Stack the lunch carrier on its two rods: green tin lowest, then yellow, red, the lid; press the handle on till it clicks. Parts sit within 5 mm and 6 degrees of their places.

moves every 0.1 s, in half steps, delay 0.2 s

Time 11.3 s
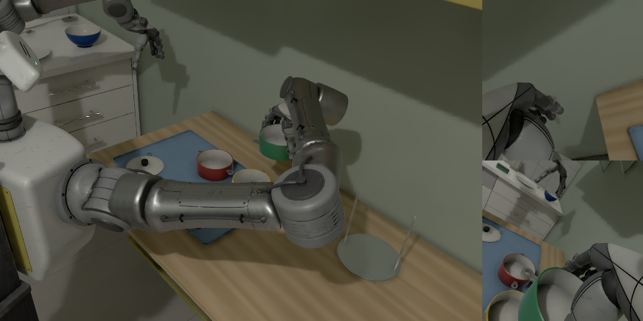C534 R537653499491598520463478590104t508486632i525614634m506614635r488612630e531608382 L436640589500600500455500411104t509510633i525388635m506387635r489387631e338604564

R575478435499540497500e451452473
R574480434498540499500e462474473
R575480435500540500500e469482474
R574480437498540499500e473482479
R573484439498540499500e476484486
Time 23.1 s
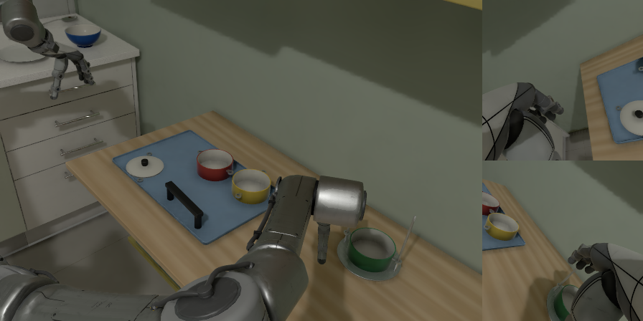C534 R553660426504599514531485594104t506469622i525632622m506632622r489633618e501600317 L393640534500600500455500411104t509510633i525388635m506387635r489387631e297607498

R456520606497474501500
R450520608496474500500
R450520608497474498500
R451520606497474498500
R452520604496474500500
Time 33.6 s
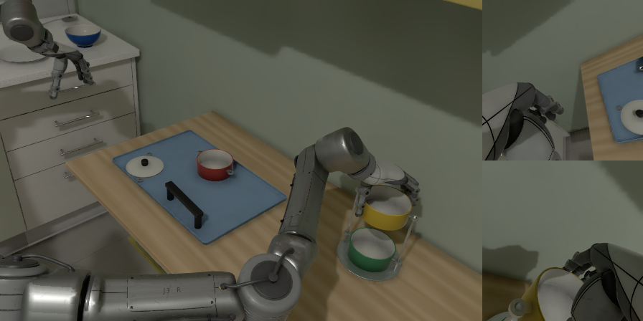C534 R595665455523597505594477523104t508486631i526612633m507613634r488610631e519648370 L393640534500600500455500411104t509510633i525388635m506387635r489387631e296607498

R497562498
R498576499
R498580499
R496570500
R494548499
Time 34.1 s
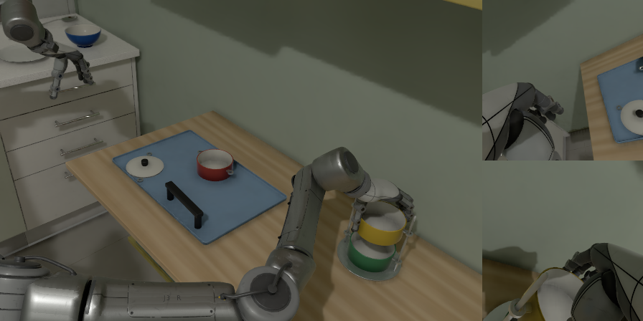C534 R595679455523597505594477523104t508486631i526612633m507613634r488610631e519654368 L393640534500600500455500411104t509510633i525388635m506387635r489387631e296607498

R497526498e498508503
hold
R497498498
hold
hold
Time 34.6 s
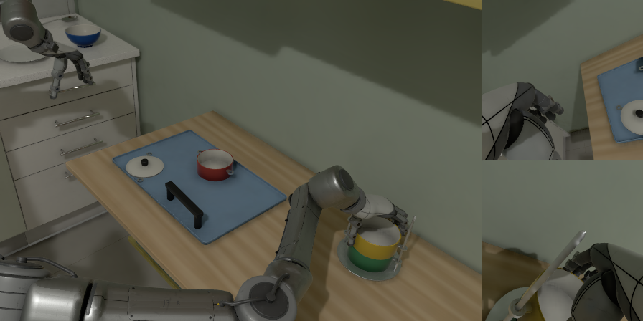C534 R595688455523597505594477523104t508486631i526612633m507613634r488610631e518658367 L393640534500600500455500411104t509510633i525388635m506387635r489387631e296607498

R498496499t503524505i500488503m500488501r500490501
R498494499t501508502i500496501m500496500r500496501
Rt500499500i500499500m500500499r500501500
Ri500499500m500500499
Ri500500501m500500499
Rt500502501r500500501
Rt500501500i500502500m500502498r500502500
Rt500499499i499504499m500507496r500507498
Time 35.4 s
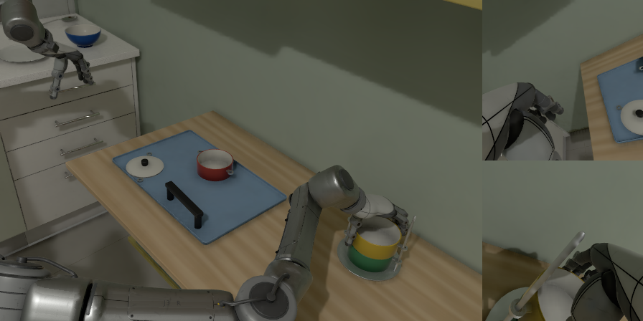C534 R595688455522597505594477523104t508481630i526615633m507616633r488612630e518658367 L393640534500600500455500411104t509510633i525388635m506387635r489387631e296607498

Rt500498496i499509495m500511493r500511495
Rt499494495i499508494m499512492r501509494
Rt499493496i500508493m499511492r501507494
Rt499490497i500508493m500510492r500507494
Rt499490496i500507495r500509494
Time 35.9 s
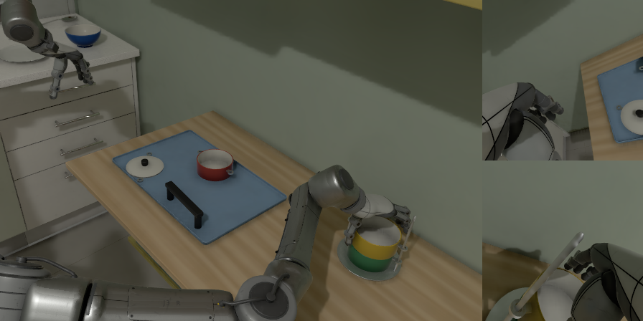C534 R595688455523597505594477523104t508480627i525623629m507627626r488623626e518658367 L393640534500600500455500411104t509510633i525388635m506387635r489387631e296607498

Rm500503498r500506496
R497494498m500499501
R497480498t500498498m500498502
R498462499m500497502
R497432501m500498502
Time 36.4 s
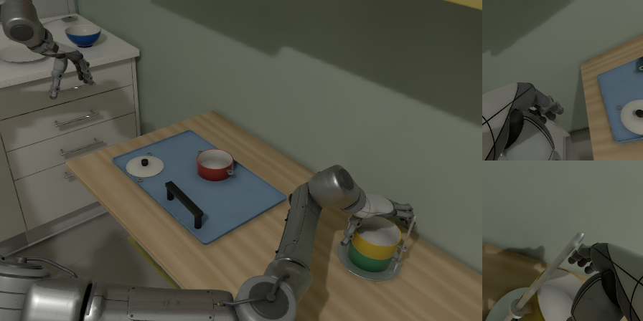C534 R595688455523597505594477523104t506469623i525632622m507636619r489633618e518658367 L393640534500600500455500411104t509510633i525388635m506387635r489387631e296607498

R497410498m500498502
R496392500
R493388500
R482388510499498502500
R468398523499496502500e497450540
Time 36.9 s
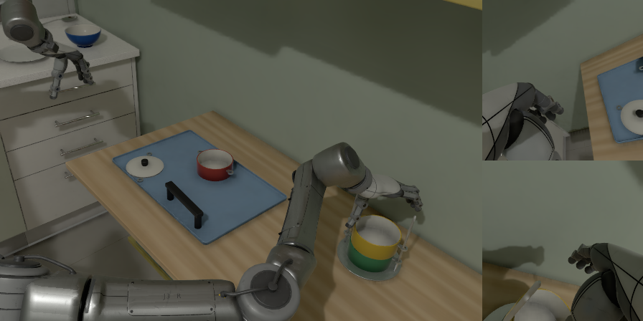C534 R595671455523597505594477523104t506469622i525632622m507633622r489633618e519651369 L393640534500600500455500411104t509510633i525388635m506387635r489387631e296607498

R445426542499494502500
R424458557498492503500
R412490566497490505500
R411506568499488506500
R413512569499488506500
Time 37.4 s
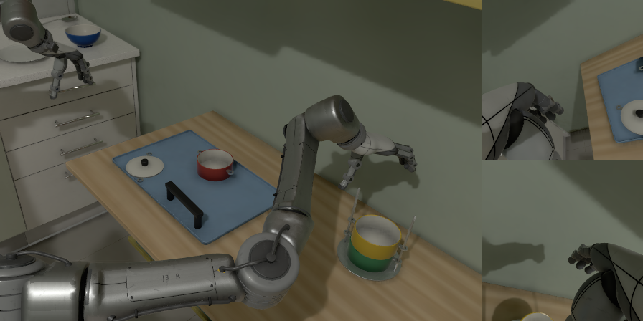C534 R585650463521598505594479527104t506469622i525632622m507633622r489633618e518641377 L393640534500600500455500411104t509510633i525388635m506387635r489387631e296607498

R414514567499490506500e484508546
R411516568499490506500
R411518568497488505500
R411518568497488505500
R414518567499490506500
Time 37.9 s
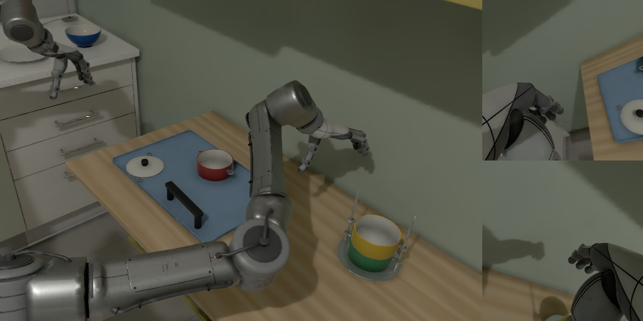C534 R563653481515599506592484536104t506469622i525632622m507633622r489633618e515644388 L393641534500600500455500411104t509510633i525388635m506387635r489387631e297607498

R414518567499490506500
R414518567499488506500e470504559
R412518566497488505500
R412516566497490505500
R414520567497490505500
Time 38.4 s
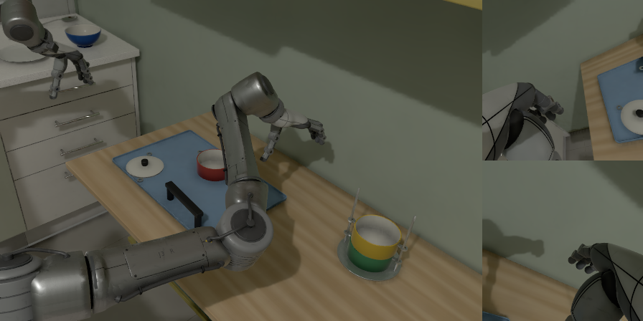C534 R540659499510599505588489546104t506469622i525632622m507633622r489633618e508647402 L393640534500600500455500411104t509510633i525388635m506387635r489387631e297607498

R414518567500488504500
R414518567500488504500
R414518567497490505500
R415522566497490505500e443494564
R416528564498490503500
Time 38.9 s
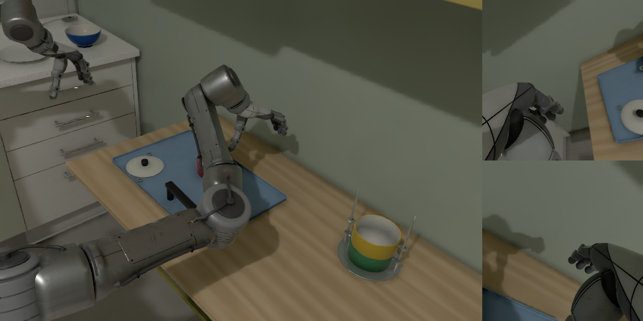C534 R518664517505600503584494554104t506469622i525632622m507633622r489633618e498648418 L393640534500600500455500411104t509510633i525388635m506387635r489387631e296607498

R419538561500490504500
R424550557500490504500
R440566546499492502500
R458574531499494502500
R478566513
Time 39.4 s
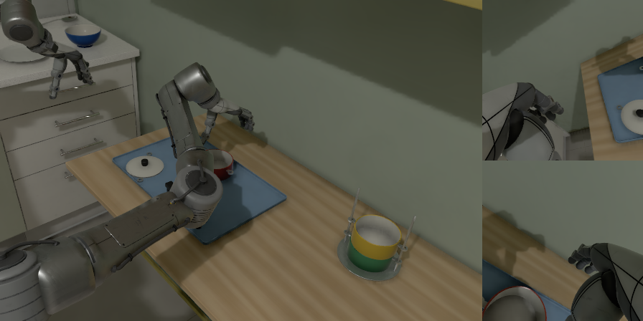C534 R496673534501600500579499562104t506469622i525632622m507633622r489633618e483649432 L393640534500600500455500411104t509510633i525388635m506387635r489387631e296607498

R492548502
R502526497
hold
R500498496
hold
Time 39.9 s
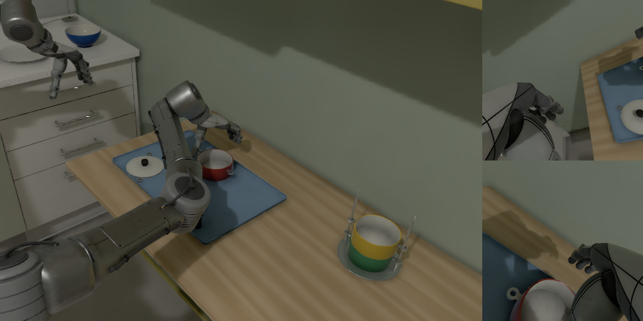C534 R491688538500600500577500564104t506469622i525632622m507633622r489633618e478657434 L393640534500600500455500411104t509510633i525388635m506387635r489387631e296607498

Rt500501501i500497502m500498501r500498501
R499504497504500498500t501505503i500494504m500495504r500494504
R499512497507500492500t501509504i500491506m500492506r500491507e507508492
R499520495510500487500t501511505i500490507m500490507r500490508e509520489
R499524495511500486500i500496503m500495503r500495503
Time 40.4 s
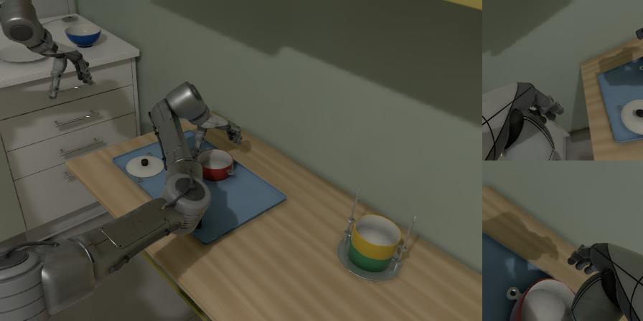C534 R491688538501600501577499564104t506471624i525629624m507630623r489630620e479657434 L393640534500600500455500411104t509510633i525388635m506387635r489387631e296607498

R496532495513500487500i500496503m500495503r500496502
R498538496513500487500t500502500m500497502r500498501
R498536496509500489500t499494498i500496502m500498501
R500532496507500492500t499507502i500491503m500495502
R500518496505500496500t500498498i500500499m500500501
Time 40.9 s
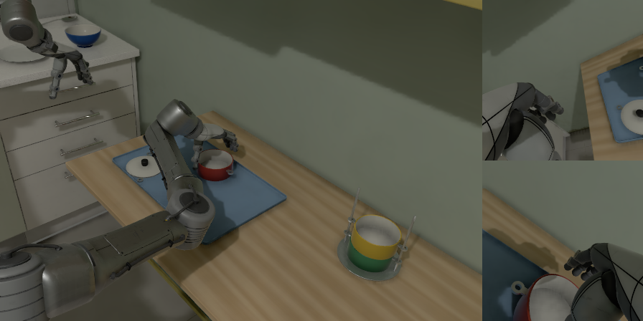C534 R491695538513599510576483563104t508482629i525620631m506620631r489621627e481665430 L393640534500600500455500411104t509510633i525388635m506387635r489387631e296607498

R499508497t500500498i500503499
R499500497t500499500
Ri500501500
Rt500502501
hold
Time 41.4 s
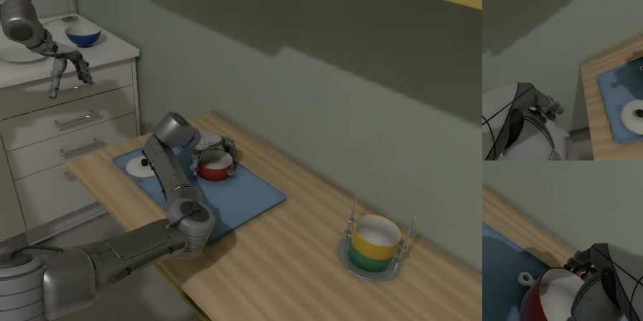C534 R491700538517598514575478562104t508481628i525619631m506619632r489620628e481668428 L393640534500600500455500411104t509510633i525388635m506387635r489387631e296607498

hold
R502498497
hold
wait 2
Rt501508504i500485504m500487503r500485504
Rt501510504
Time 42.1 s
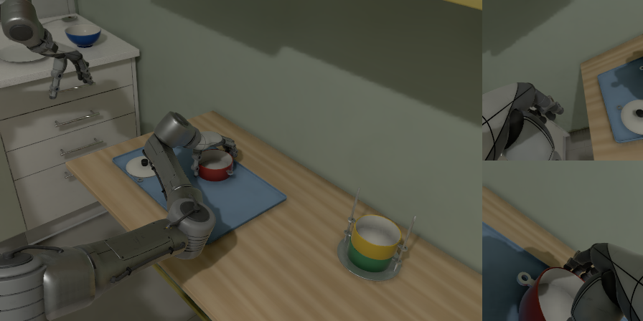C534 R491700538517598514575479562104t508483629i525619631m506619632r489620628e482668428 L393640534500600500455500411104t509510633i525388635m506387635r489387631e296607498

Rt502514504i500494503m500487502r500486503
Rt504527506i499485502m500485501r500486502
Rt504529507i499484503m500484501r500485502
hold
Ri499487503
Rm500485501
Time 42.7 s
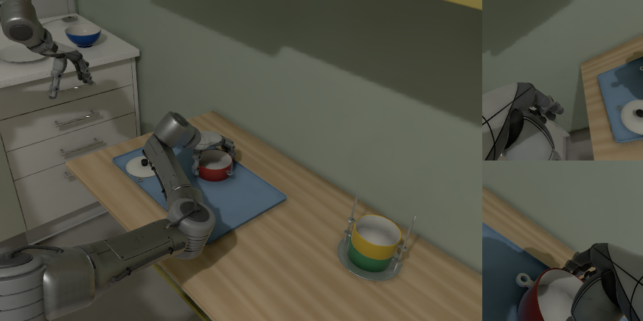C534 R491700538517598514575478562104t508485631i526611634m506612634r488609631e482668428 L393640534500600500455500411104t509510633i525388635m506387635r489387631e296607498

hold
Rr501486501
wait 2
R502482497
R506460494
R521434480
R539420465e538464479
R561420448500498500500e555464463
R572430438e558470453
